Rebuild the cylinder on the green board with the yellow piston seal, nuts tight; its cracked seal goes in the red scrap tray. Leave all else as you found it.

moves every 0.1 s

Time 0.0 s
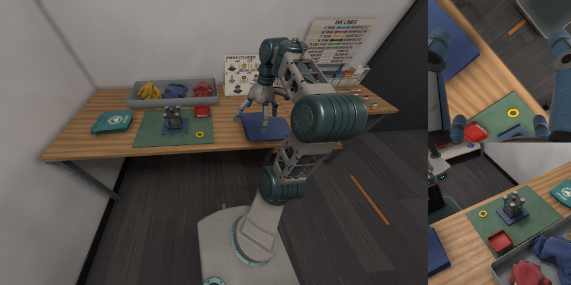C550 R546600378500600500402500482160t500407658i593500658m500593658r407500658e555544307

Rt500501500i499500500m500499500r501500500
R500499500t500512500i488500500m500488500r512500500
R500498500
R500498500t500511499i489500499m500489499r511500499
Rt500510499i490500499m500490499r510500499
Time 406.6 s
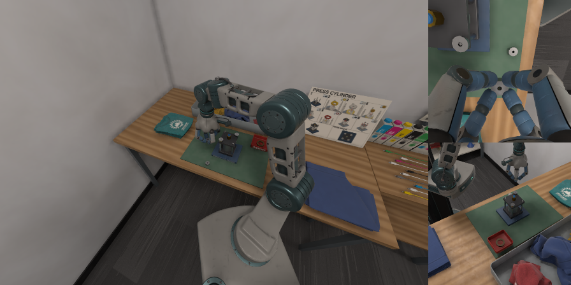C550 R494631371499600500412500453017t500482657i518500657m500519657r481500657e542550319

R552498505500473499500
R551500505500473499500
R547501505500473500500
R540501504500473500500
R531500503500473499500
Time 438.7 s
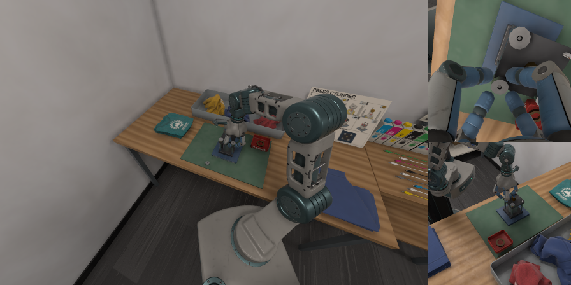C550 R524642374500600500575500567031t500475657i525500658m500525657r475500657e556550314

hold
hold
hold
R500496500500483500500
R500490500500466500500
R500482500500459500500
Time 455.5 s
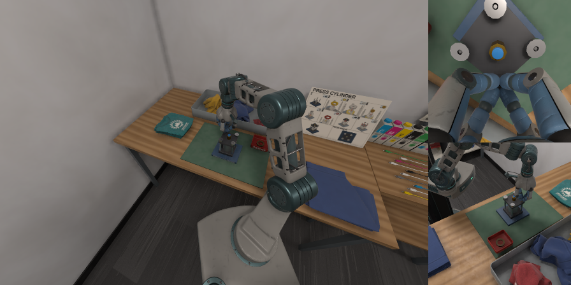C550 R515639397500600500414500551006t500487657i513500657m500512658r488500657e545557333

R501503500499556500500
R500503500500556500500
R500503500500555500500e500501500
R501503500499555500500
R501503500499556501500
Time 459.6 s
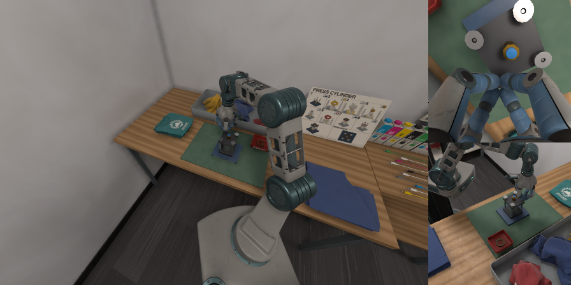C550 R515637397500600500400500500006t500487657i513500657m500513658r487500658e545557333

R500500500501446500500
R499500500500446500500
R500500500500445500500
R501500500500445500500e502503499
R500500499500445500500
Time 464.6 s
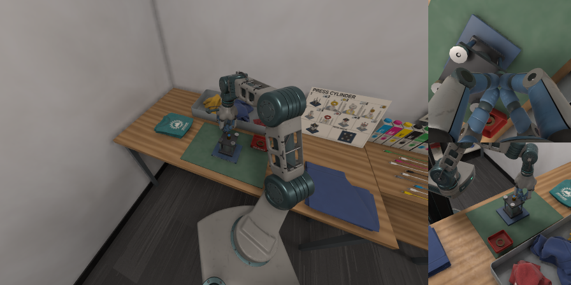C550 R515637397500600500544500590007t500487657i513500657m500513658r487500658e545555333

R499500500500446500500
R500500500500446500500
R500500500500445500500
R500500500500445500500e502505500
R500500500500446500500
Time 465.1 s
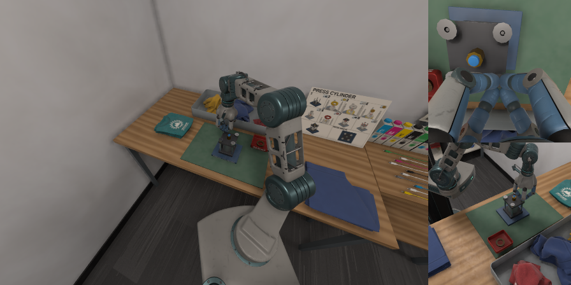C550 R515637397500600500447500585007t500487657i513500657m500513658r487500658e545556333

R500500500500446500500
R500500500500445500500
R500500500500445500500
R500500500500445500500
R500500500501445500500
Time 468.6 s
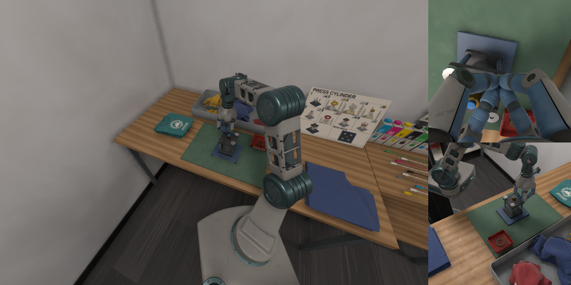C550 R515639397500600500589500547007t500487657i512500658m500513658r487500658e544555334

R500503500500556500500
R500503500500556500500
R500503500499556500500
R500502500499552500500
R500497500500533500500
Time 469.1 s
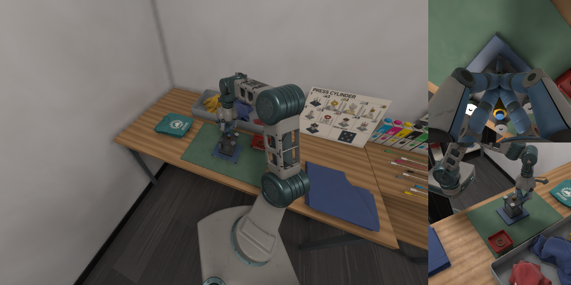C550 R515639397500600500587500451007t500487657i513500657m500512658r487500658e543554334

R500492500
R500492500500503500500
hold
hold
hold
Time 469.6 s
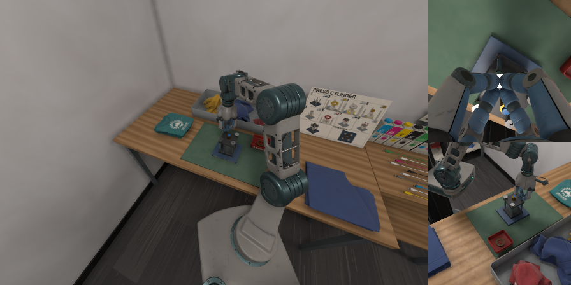C550 R515637397500600500581500442007t500487657i513500658m500513658r487500658e543553333

Ri499500500
R500500500500489500500t500490501i510500500m500510500r490500500
R500500500500469500500
R500500500500455500500t500492500m500509500
R500500500500451500500e503504500
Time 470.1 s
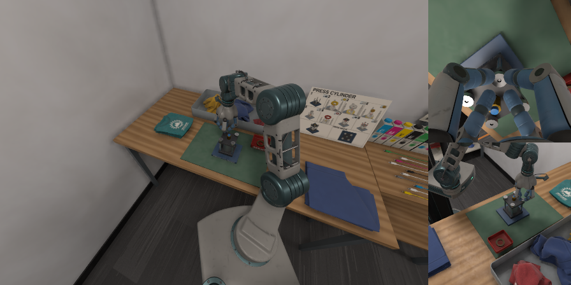C550 R515637397500600500599500486025t500477658i522500658m500522658r478500658e543553333

R500500500500450500500
R500500500500450500500
R500500500500450500500
R500500500500450500500
R501500500500450500500
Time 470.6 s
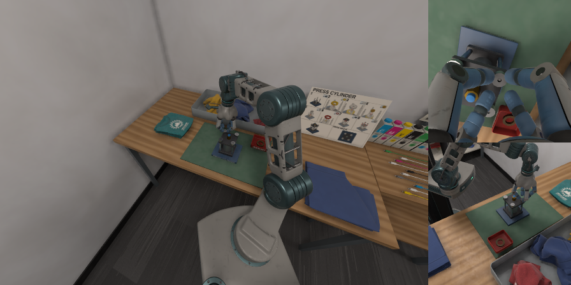C550 R515637397500600500571500570027t500477657i523500658m500523658r477500658e544554333

R500500500500450500500
R499500500500450500500e503504499
R500500500500450500500
R501502500500461500500
R499505500500481500500
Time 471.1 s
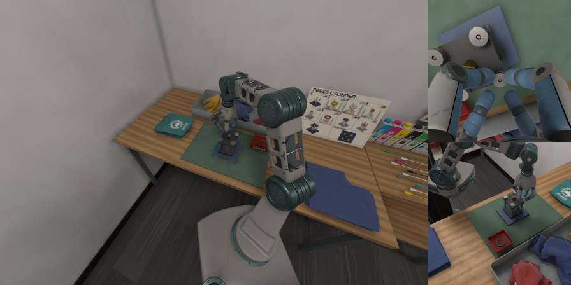C550 R515637397500600500498500600027t500477657i523500658m500523658r477500658e545556333

R499507500500495500500
R500508500
R501508500
R500508500
R500506500
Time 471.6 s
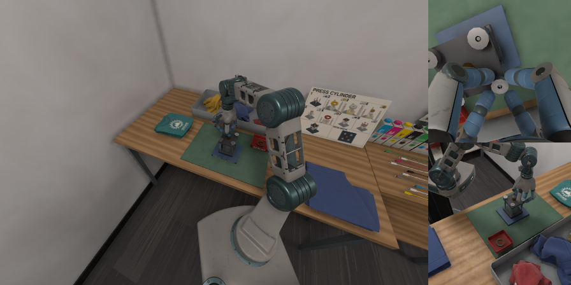C550 R515642397500600500497500600027t500477657i523500658m500523658r477500658e545557334

hold
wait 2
Rt500505500i494500500m500494500r506500500
hold
Rt500505500i494500500m500494500r506500500
Rt500501500i497500499m500498499r502500499
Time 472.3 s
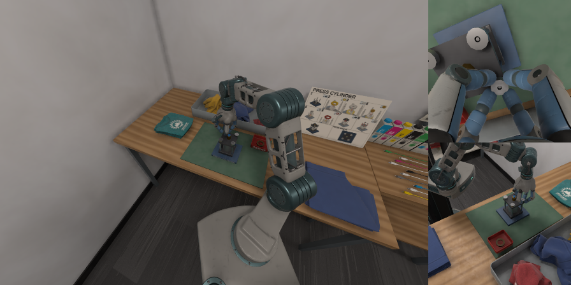C550 R515642397500600500497500600020t500480658i520500659m500519659r481500659e545557334

Rt500511494i482500490m500482490r518500490
Rt500521487i467500478m500468478r533500478
Rt500528481i458500467m500459468r541500468
Ri460500469m500460470r540500469
R500499500500507500500t500526483
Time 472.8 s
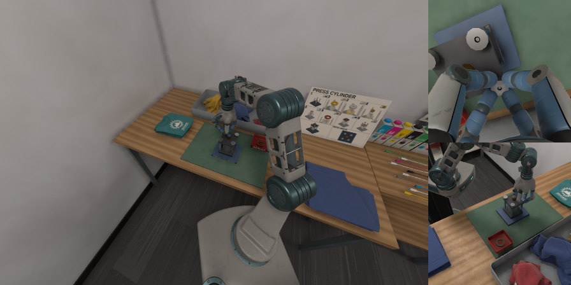C550 R515642397500600500498500600016t500482656i518500657m500517657r483500657e545557334

R500499500500518500500
R500499500500526500500
R500499500500529500500
R500499500500530500500
R500499500500530500500
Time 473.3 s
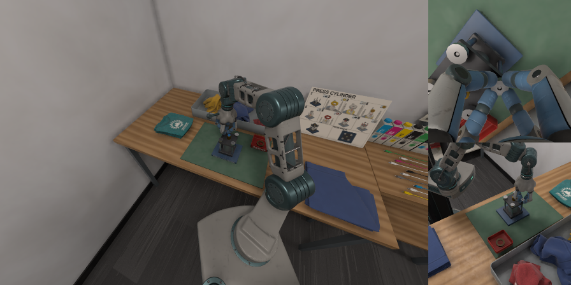C550 R515642397500600500545500589016t500482656i518500657m500517657r483500657e544556334

R500499500500530500500
R500499500500530501500
R500499500500523501500e502501500
R500499500500512500500
hold
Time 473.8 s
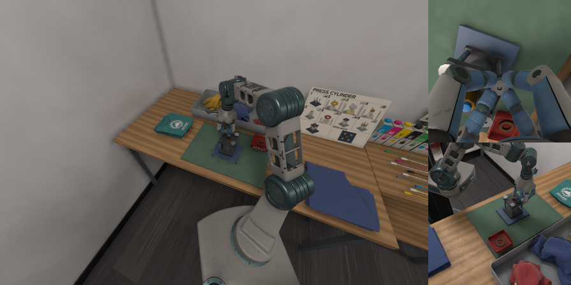C550 R515642397500600500574500567016t500482656i518500657m500517657r483500657e544556334

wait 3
R500498500
hold
hold
Rt500514493i477500487m500478487r522500487
Rt500501500i501500500m500501500r501500500
Rt500498500i502500500m500502500r498500500
Rt500496500i504500500m500504500r496500500
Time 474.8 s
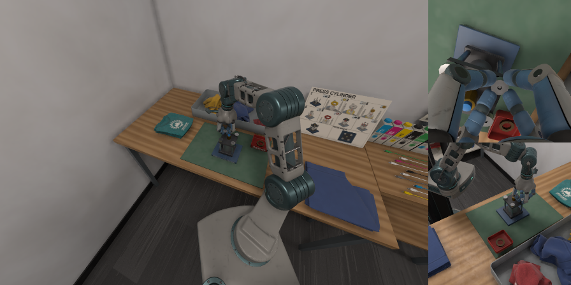C550 R515642397500600500574500567021t500480657i521500658m500520658r480500658e544556334

Rt500495499i505500499m500505499r494500499
Rt500494500i505500499m500505500r494500499
R500500500t500497501r496500500
Rt500499501
hold
hold
Ri500500501
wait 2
R500501500
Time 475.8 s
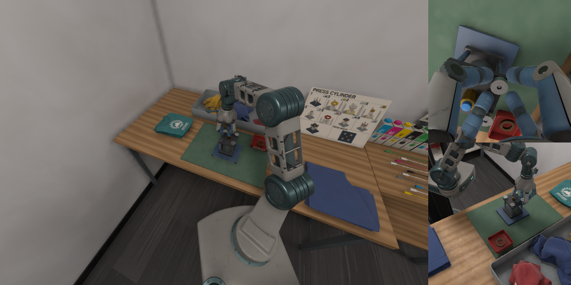C550 R515642397500600500575500567031t500475657i526500658m500525657r474500657e544556334

hold
hold
hold
R500493499t500488500i511500500m500512500r488500500
R500484500t500476500i523500500m500524500r474500500
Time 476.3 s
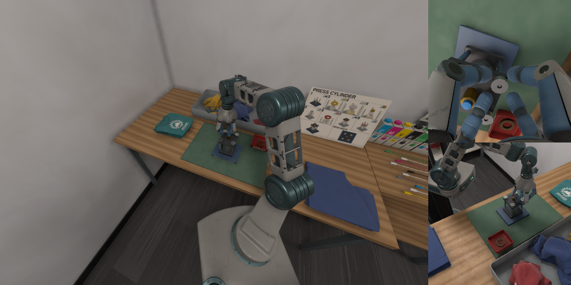C550 R515640397500600500575500567043t500468658i531500658m500530658r469500658e544556334

R500473500t500468500i532500500m500532500r467500500
R499464499r474500500
R492458494
R483456488i506500499r495500499
R475461483r499500500
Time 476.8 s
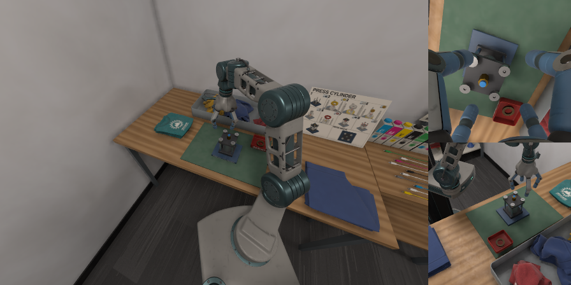C550 R510620393500600501575500567099t500441658i559500658m500558658r440500657e544552329

R471469480
R474478482m500501500
R481485486
R490492493499500500500
hold
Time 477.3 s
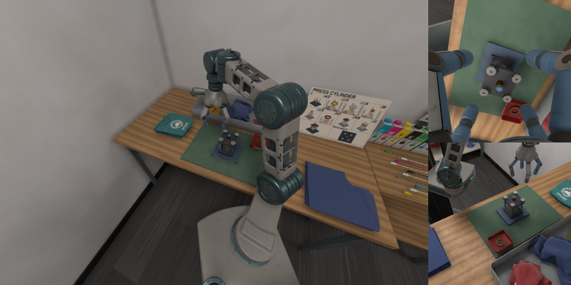C550 R500611386500600500575500566099t500441658i560500657m500559658r440500658e540549326

hold
hold
hold
hold
hold
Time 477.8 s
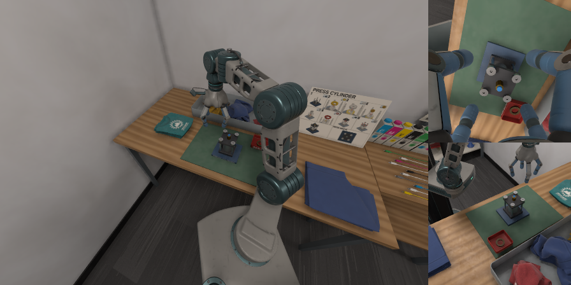C550 R500611386500600500575500567100t500441658i560500657m500559658r440500658e540549326

hold
hold
hold
hold
hold
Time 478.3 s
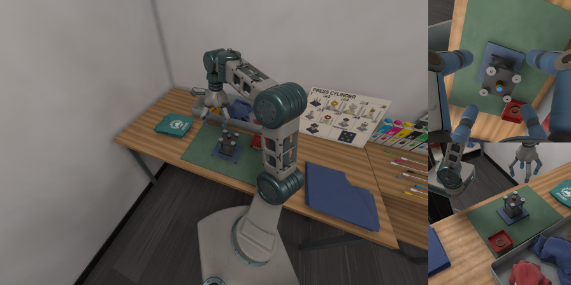C550 R500611386500600500575500567100t500441658i560500657m500559658r440500658e540549326

done
